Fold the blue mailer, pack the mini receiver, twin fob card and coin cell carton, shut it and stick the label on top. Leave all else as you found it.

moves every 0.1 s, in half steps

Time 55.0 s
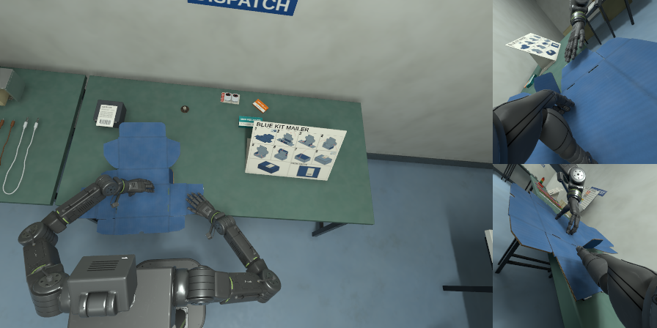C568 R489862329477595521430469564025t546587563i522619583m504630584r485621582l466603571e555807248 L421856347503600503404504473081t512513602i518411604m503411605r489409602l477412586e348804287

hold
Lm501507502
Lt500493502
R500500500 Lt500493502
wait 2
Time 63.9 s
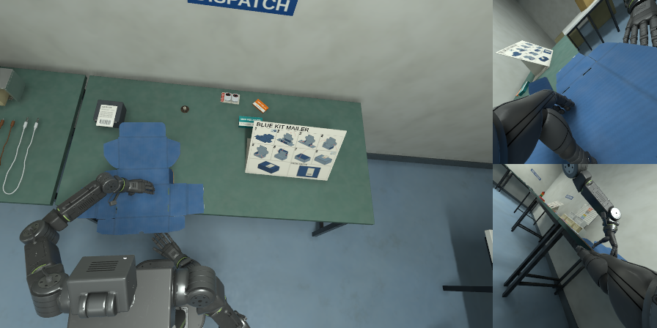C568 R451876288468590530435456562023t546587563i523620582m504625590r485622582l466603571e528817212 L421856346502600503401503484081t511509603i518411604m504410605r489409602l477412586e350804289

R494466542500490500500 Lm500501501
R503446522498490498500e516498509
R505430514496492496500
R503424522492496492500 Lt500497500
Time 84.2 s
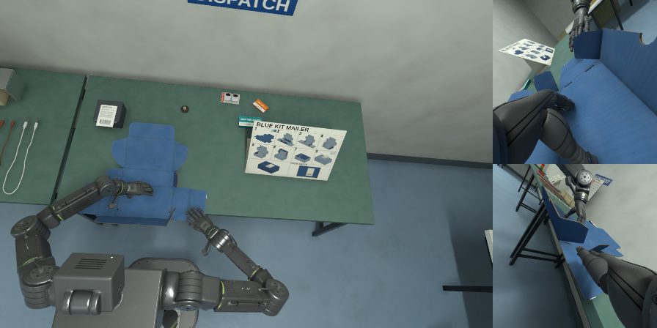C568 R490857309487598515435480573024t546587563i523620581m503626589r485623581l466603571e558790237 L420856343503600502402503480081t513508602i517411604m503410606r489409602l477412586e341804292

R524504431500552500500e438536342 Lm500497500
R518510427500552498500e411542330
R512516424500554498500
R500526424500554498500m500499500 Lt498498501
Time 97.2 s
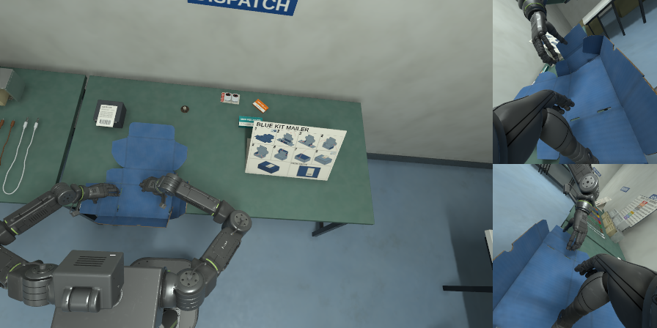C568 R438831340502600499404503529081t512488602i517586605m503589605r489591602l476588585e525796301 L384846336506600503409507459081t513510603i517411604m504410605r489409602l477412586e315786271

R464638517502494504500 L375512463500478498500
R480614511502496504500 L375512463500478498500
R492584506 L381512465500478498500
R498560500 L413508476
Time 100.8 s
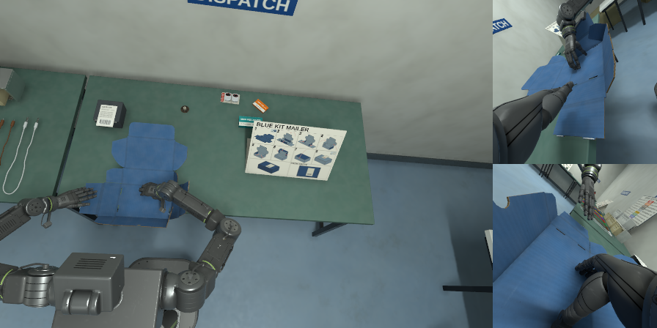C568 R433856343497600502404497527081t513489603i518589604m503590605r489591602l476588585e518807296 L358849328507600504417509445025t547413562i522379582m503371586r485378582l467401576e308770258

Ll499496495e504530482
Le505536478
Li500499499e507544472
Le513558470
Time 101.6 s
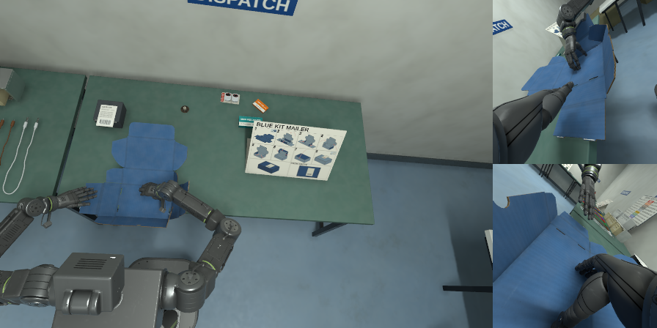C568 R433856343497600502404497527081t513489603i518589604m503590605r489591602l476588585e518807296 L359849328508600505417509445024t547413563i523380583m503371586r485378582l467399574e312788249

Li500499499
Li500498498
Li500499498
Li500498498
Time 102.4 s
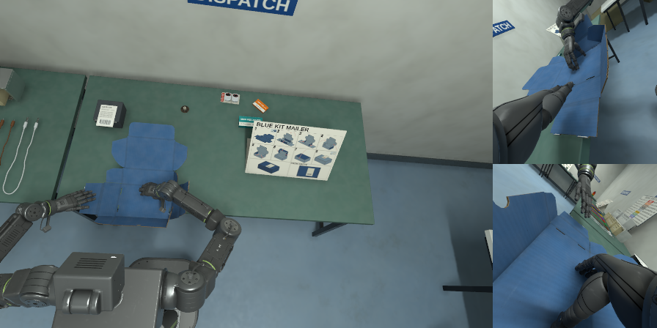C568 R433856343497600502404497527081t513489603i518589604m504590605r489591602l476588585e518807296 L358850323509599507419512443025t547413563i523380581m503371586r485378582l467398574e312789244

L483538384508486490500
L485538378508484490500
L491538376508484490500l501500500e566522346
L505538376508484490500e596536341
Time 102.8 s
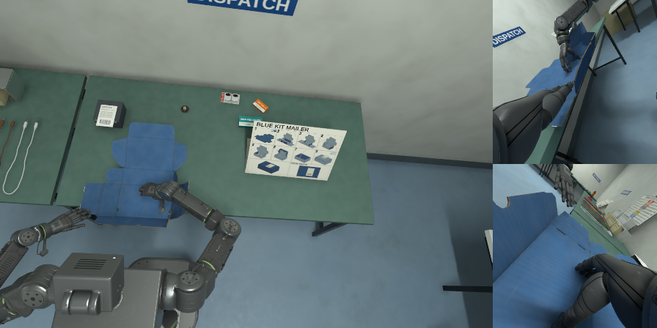C568 R433856343497600502404497527081t512489603i518589604m503590605r489591602l476588585e518807296 L356856304515598513425520437025t547413563i523380581m503371586r485378582l467399574e318790222

L521536377508484490500e630550342
L551534405508484490500l499498497e644562370
Rt501503501 L585532448508484490500e626560414
Rm500501502 L586522502506486492500e581554470
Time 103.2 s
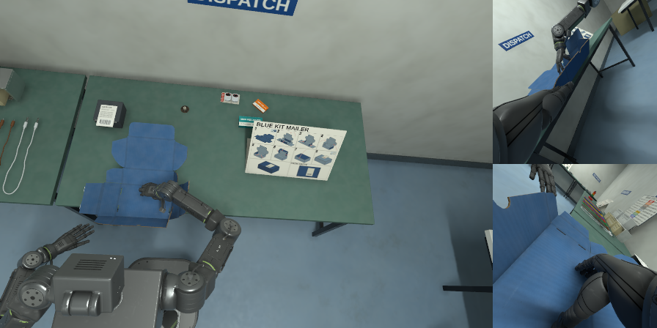C568 R433856342497600502404497527081t512489603i518589604m503590605r489591602l476588585e518807296 L362861290518596519431526433025t547413563i523380581m503371586r485378582l467399575e338798200

L559508544504492494500
Rm501500502 L524490569500504500500
L500474580494518504500
L494462588490534510500
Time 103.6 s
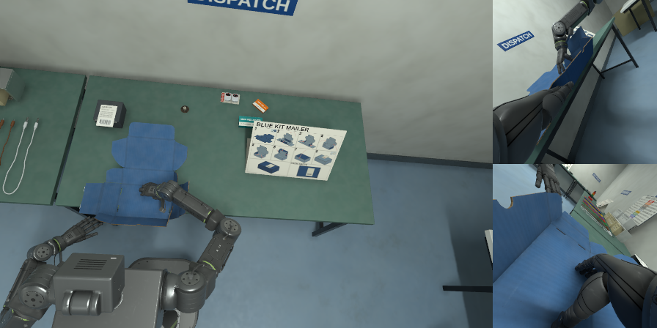C568 R433856342497600502404497527081t513490603i518589604m503590605r489591602l476588585e518807296 L369860300519596518430527434025t547413563i523380581m503371586r486379582l467399575e339805206

L501456596488550512500e398498649
L517458598490562512500e407494671
L535466595494568510500e435500678
Rt501503501 L548480587496568508500m500498498e475516667
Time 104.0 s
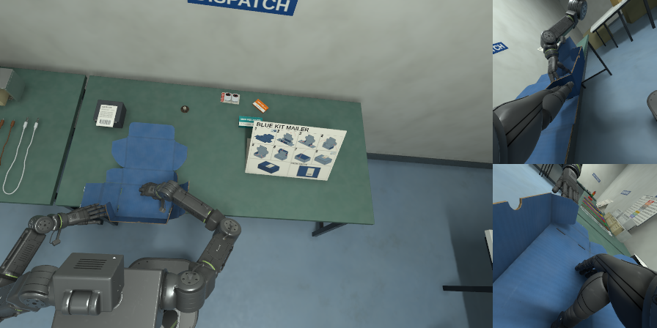C568 R433856343497600502404497527081t513490603i518589604m503590605r489591602l476588585e518807296 L372854313518598508412519456024t547413563i523380581m504373587r485378582l467399575e325805231

L560498578498562504500
L562510558500556502500m500498497e521530623
L559514532500548500500e517516594
L544512511502534500500m500501500e508504560
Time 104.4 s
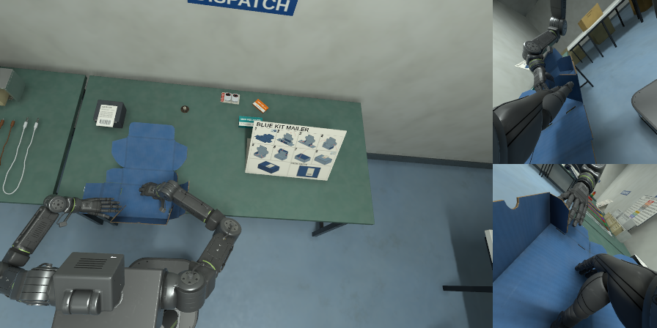C568 R433856343497600502404497527081t513490603i518589604m504590605r489591602l476588585e518807296 L381855323517599502402517487025t547413563i522380582m504371585r485378582l467399575e326809253

Lm500500501
Rm499500501 L482506498500502500500
Rt500504501 L432504500500488500500
L390504499500476500500m500501500
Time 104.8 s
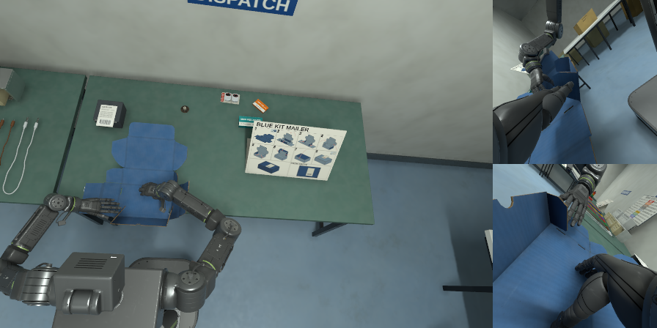C568 R433856343497600502404497527081t513490603i518589604m504590605r489591602l476588585e518807296 L379856323517598501402517491025t547413563i522379581m504371585r485378582l467399574e325808255

L368506498500472500500
L388504497500476500500
L428502500m500501500
Rt501505501
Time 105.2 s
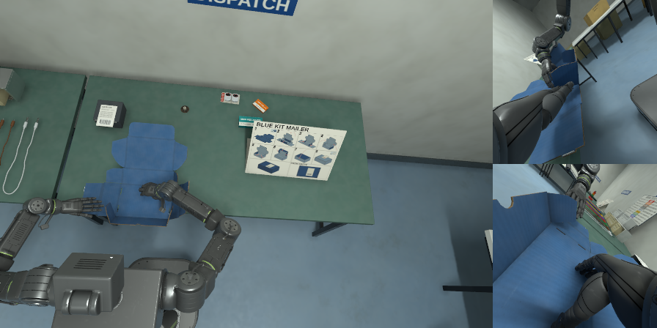C568 R433856343498600502404497527081t513489603i518589604m503590605r489591602l476588585e518807296 L362856322518598504404518480023t547413563i523380581m504374590r485378582l467399574e320802249

Rm500499502 Lm500501500
Lm500496495
Rt501506502
Rt500507502
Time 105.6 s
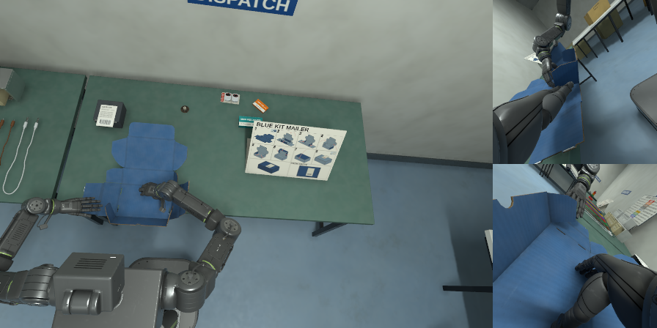C568 R433856343498600502404497527081t513489603i518589604m504590605r489591602l476588585e518807296 L362856322517598504404517479023t547413563i523380581m504374590r485378582l467399574e320802248

hold
Rt500507502m499499503 L500502502
Rt501508502 L498504502500498500500
hold
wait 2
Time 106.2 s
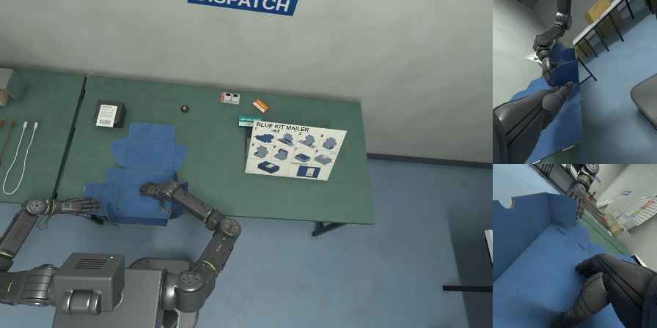C568 R434856343497600502404497527081t513491603i518589604m503590606r489591602l476588585e518807296 L361857322517598504404517478023t547413563i523379581m504374589r485378582l467399574e320802248

L475506535
L452510569500498500500e510506560
Rt501506501m500498501 L441512600e513504592
Rt501505501 L443512616500496500500e515496610
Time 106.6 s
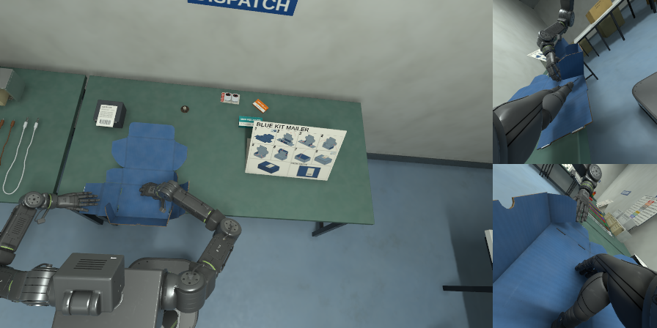C568 R434856343497600502404497527081t513491603i518589604m503590606r489591602l476588585e518807296 L356858330517598504404518478023t547413563i523380581m504374589r485378582l467399574e321803256

Rt501504500 L457512625e525492621
L476508629500494502500e536490629
Rt500504500m499498502 L488506632e554490635
L498506634502494502500
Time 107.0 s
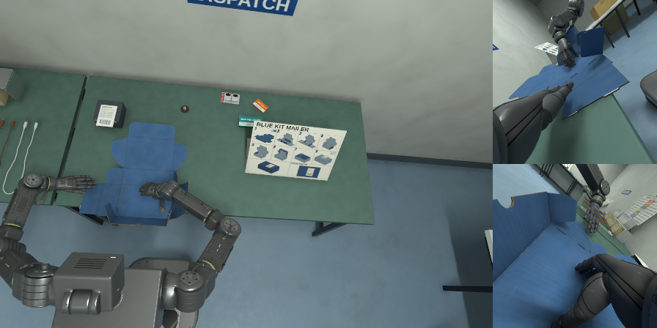C568 R433856343498600502404497527081t513490603i518589604m504590605r489591602l476588585e518807296 L351860348518598503405518476023t547413563i523380581m504374589r485378582l467399574e327802276

Rt500502501i500498501m500498501 L514510630
Rt500507503i500495502m500496501 L535516615502496502500
Rt500514503i500492502m500495501 L570524576500496502500
Rt500515504 L593526529500496504500
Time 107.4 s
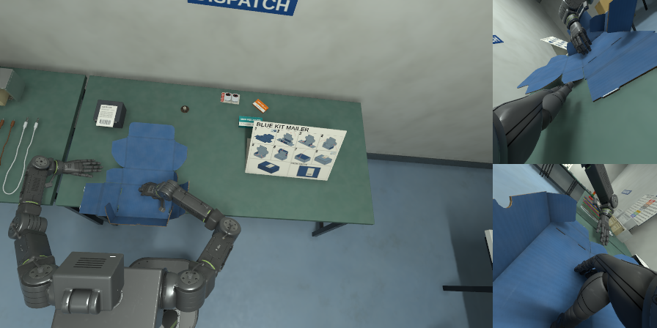C568 R433856343498600501404498527081t513489603i518585606m504589604r489591602l476588585e518807296 L355862369518598504405519473023t547413563i523380581m504374589r485378582l467399574e341800297

Rt499512503i500498501m500497502 L577514478
Rt499509503i500502500m499498502 L546496439
Rt500506501i500503499 L520474429502502500500
Rt500504501i500503499m500499501 L512458436500506498500
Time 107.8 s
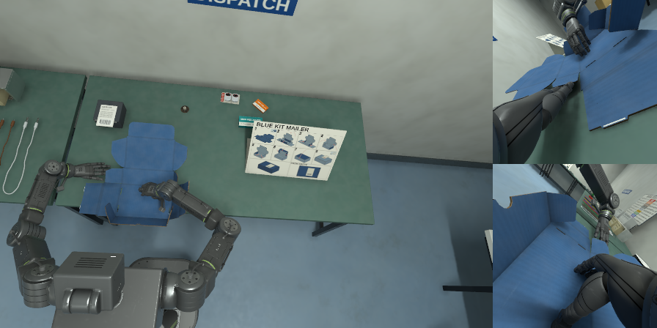C568 R433856343498600501404498527081t513491604i517585606m503590604r489591602l476588585e518807296 L364863364516599505405517472023t547413563i522380582m504374589r485378582l467399574e336805287

Rt500502501 L520450443500508498500
Rt500501501i500502499 L531448447
L539456447500500498500i501499499
Rt500501501i500502500 L540466445
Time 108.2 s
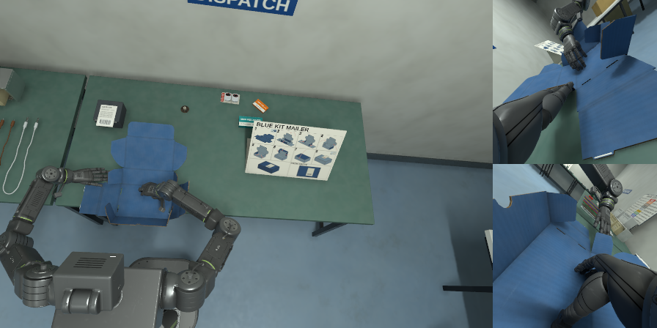C568 R433857343498600501404498527081t513490603i517586605m504590604r489591602l476588585e518807296 L367855356516599505405517475023t547413563i522380582m504374589r485378582l467399574e329803278

Ri500502500m500500502 L542476443498496498500e465484455
Rt500501500i500502500 L544480445498494498500i501499498
L557488456498488498500
L567496470500484498500
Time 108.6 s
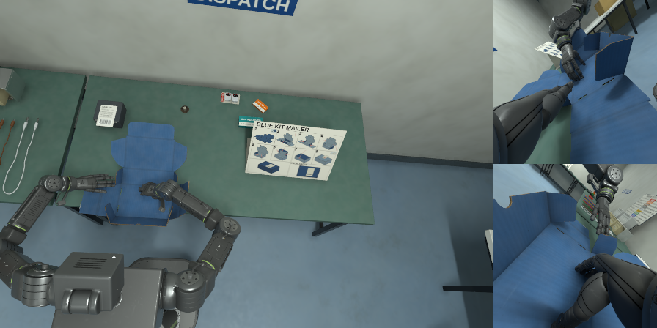C568 R433857343498600501404498527081t513489603i517588605m504589604r489591602l476588585e517807296 L375851346516599505406517471023t547413563i523379581m503374589r485378582l467399574e324801271

L574506484500480498500i500499500m501497496
L572516496500478498500i500500501m501497495
L562522506m501496495
L548522513m501496494
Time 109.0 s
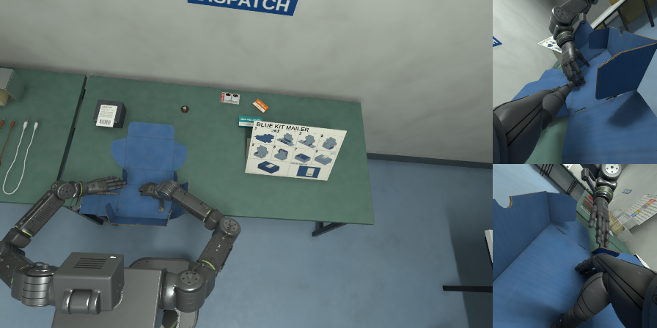C568 R433856343498600501404498527081t513489603i517588604m504589604r489591602l476588585e517807296 L385852345516599506409517461024t547413563i523379581m503374589r485378582l467398574e325804270

L530516513m501496494
L510510504502496500500m500497494
L475510471504486496500m500497494
L442514436508474494500m500497494
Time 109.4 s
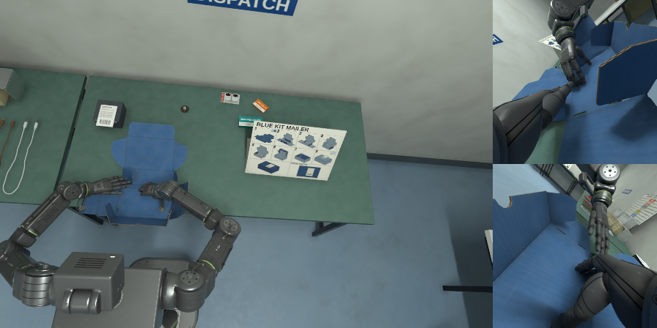C568 R433856343498600501404498527081t513489603i517588604m504590604r489591602l476588585e517807296 L389855345517598508411518458025t547413563i523379581m504371586r485378582l467398574e326806269

L419518408510466490500m500498495l500500499
L411518398512462490500m500498495
L411518396512462488500m500499498
L413518398510462488500m500500499l500498497
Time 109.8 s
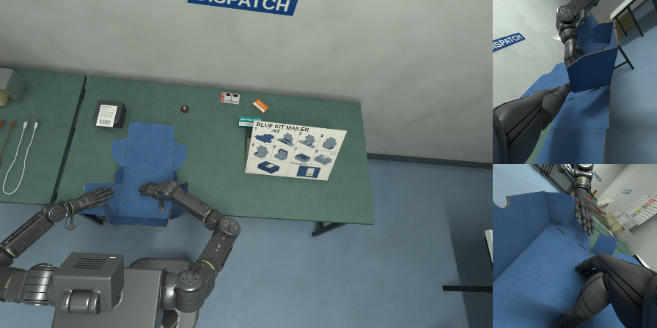C568 R433856343498600501404498527081t513489603i517588604m504589604r489591602l476588585e518807296 L376858330520596518423527442024t544412562i523379581m504371586r485378582l467400575e315794251

L417518398510462488500
L417518398510460490500t502501500m499500500
L417518394510458492500t502501500
L421518394510460494500m500500499
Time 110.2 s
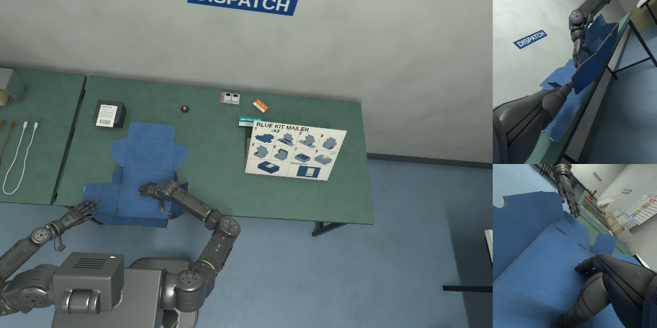C568 R433856343498600501404498527081t513489603i517588604m504589604r489591602l476588585e518807296 L363860315523593528439536429024t547413562i523379581m503373588r485378582l467399575e317791227

L442514420508470496500l499498497
L465510453t499500500
Lm500500499
Lm500496495
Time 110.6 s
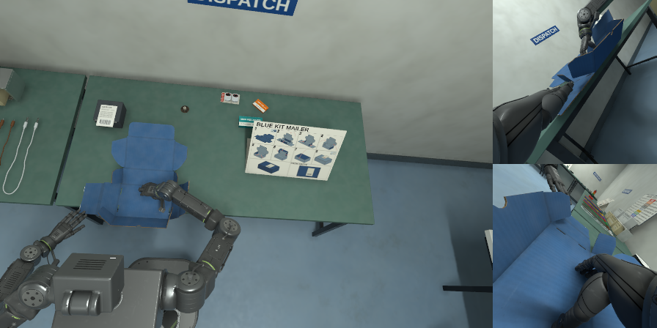C568 R433856343498600501404498527081t512490603i517589604m503590604r489591602l476588585e517807296 L356861305521592534450540424023t547413562i523379581m504375591r485378582l467399574e328795210

hold
L500500500
hold
L499512480502494498500
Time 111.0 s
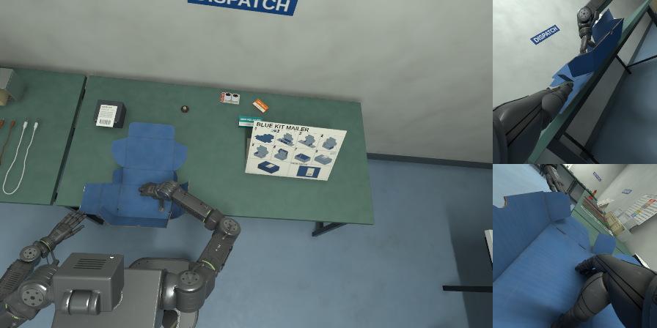C568 R433856343498600501404498527081t512490603i517589604m503590604r489591602l476588585e517807296 L356862304521592534450540423024t546413562i523379581m504374589r485378582l467399574e328795209

L498534442504482496500
L498554426506476494500
L498564444e599546447
L501566478e562546488
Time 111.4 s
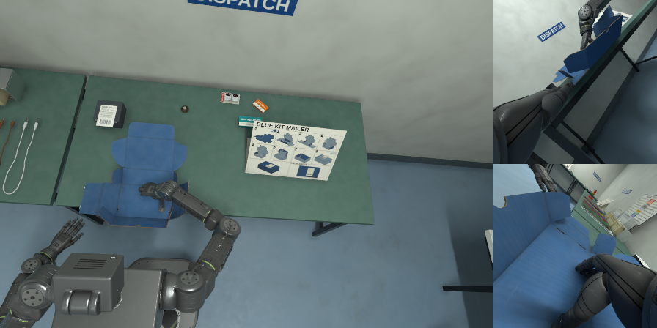C568 R433856342498600501404498527081t512490603i517589604m503590604r489591602l476588585e517807296 L355868295520590539459544420024t546413562i523379581m504374589r485378582l467399574e342801199

L504562510e529544519
L507550532e509540534
L511530548e489530540
L512512560e475522545
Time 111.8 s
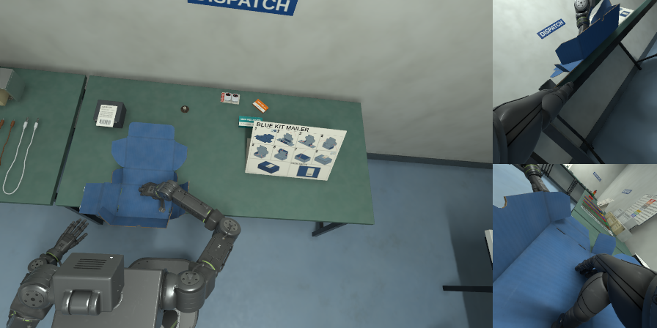C568 R433856343498600501404498527081t512490603i517589604m503590604r489591602l476588585e517807296 L356877298520590539460544420024t546413562i523379581m504374589r485378582l467398574e345808203

L512500566e467516549
L510482556l500501500e461498539
L507456534e452472517
L502428518500506500500e438448508
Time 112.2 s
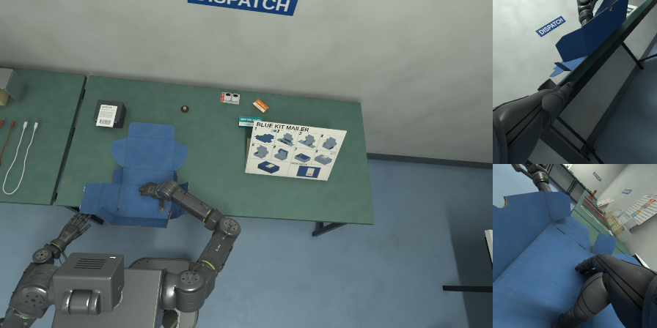C568 R433856343498600501404498527081t512490603i517589604m503590604r489591602l476588585e517807296 L358876307520590539460544420024t546413562i523379581m504374589r485378582l467399575e339808209

L500406516500520500500l500497496e426434514
L505394528500540500500e407424545
L511386548496558502500i499501500e394420585
L526386567494570504500i499499498e393422625
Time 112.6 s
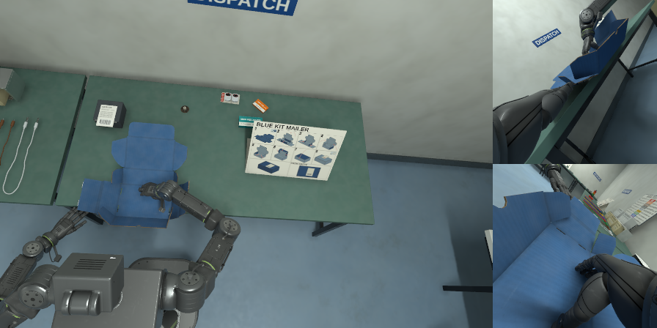C568 R433856343498600501404498527081t512490603i517589604m503590604r489591602l476588585e517807296 L358861309524590536449543425023t546413562i523381583m504373589r485378582l467399575e325796215

L544392585492578506500i500497496l499498497
L563404590492578508500
L576418588492572510500e465478671
L588440570494558510500e494508640
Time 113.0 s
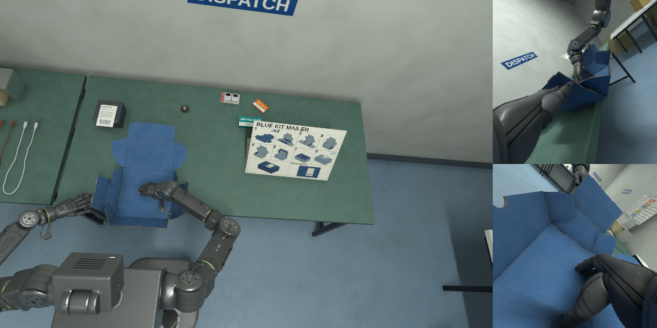C568 R433856343498600501404498527081t512489603i517589604m503590604r489591602l476588585e518807296 L366844322533592520421539452024t546413562i522380582m504373589r485378582l467399574e312787242

L601468545496538508500
L609502523500522502500
L606534509502510496500
L592556503504504492500i500501501
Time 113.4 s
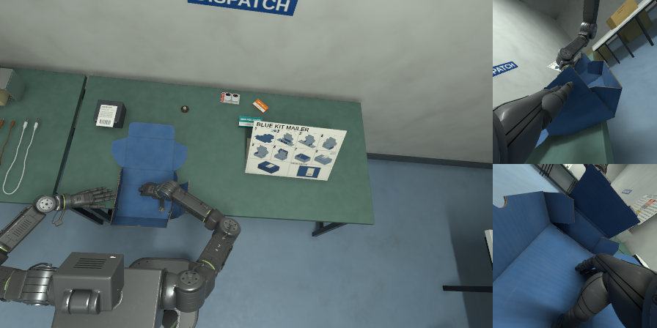C568 R433856343498600501404498527081t513489603i517589604m504589604r489591602l476588585e518807296 L381840329532594511411534469024t546413562i522379580m504373588r485378582l467399574e316795255

L578564502m500498497
L556556500m500499497
L534536501
L498506502498500504500m500503502
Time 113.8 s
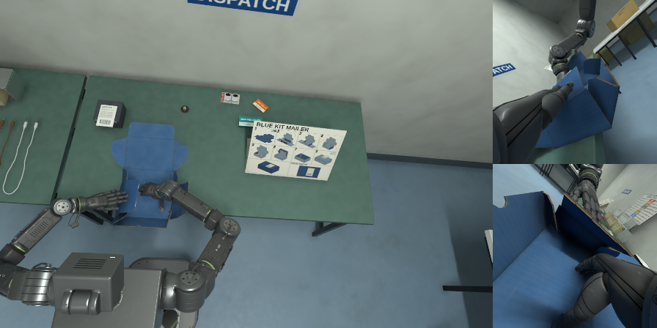C568 R433856343498600501404498527081t513489603i517589604m503590604r489591602l476588585e517807296 L394849329536592512413538471026t546413562i522379581m504370584r485378582l467398574e322804256

L454474501496502510500i500501501m499501499
L416448502494502514500m499503502
L396434503495502518500m499501498
L390426505495502518500i500499500m500500497l500501500
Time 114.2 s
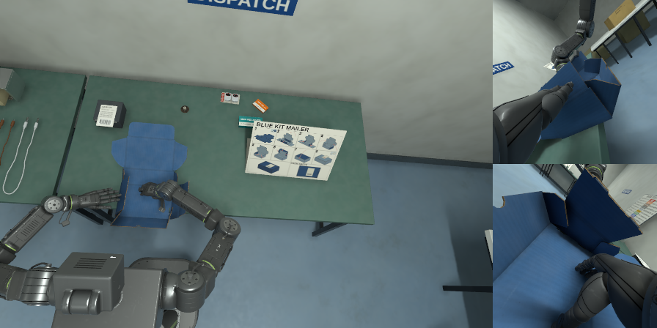C568 R433856343498600501404498527081t513489603i517589604m504590604r489591602l476588585e518807296 L386845329532594511411534471024t546413562i522380582m503372587r485378582l467398574e317796256

L390422507495504518500m500499495
L392418511495504518500m501497495
L396414517493504518500i500500499m501497496l499497496e468404509
L401408525493502518500i500501500m501498500
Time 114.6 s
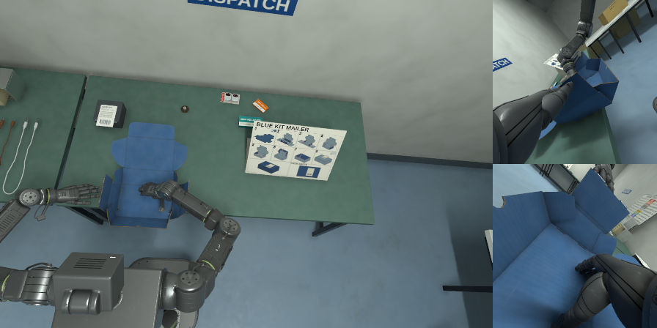C568 R433856343498600501404498527081t513489603i517589604m504590604r489591602l476588585e518807296 L368833330523597508407524471026t546413562i522379581m503371582r485378582l467401576e310781255

L407404533495502518500m500499501
L425418530494502514500i500501500m500501503
L455446519i500501500m500502504l500498497
Li500501500m500502503
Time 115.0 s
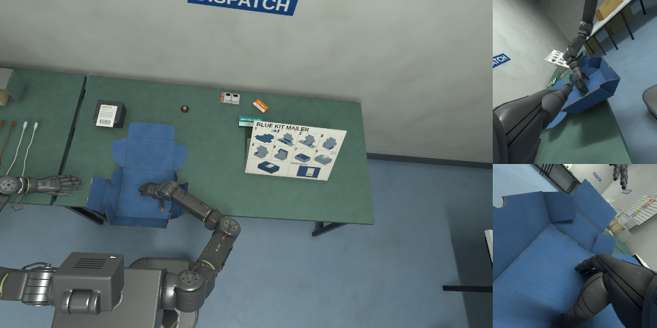C568 R433856343498600501404498527081t513489603i517589604m504590604r489591602l476588585e518807296 L353818335514599504405515472024t546413562i522383586m504370584r485378582l467399574e308773258

Li500497496
L498496502
hold
Li501497497
